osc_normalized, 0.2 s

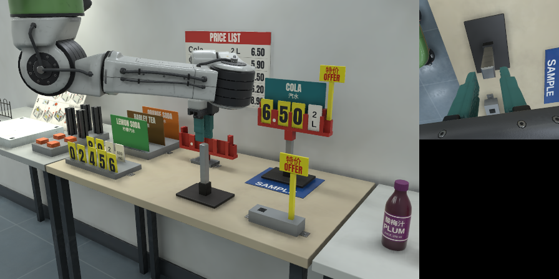R 790 12 1027, 0 1 -100, 100 8 0, 32. Base. Camera -83 -821 1389, 70 65 -30, 68 -74 -2

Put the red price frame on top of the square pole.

[-0.001, 0.000, 0.027, 0.000, 0.000, 0.000, 0.31, 0.000, 0.000, 0.000]
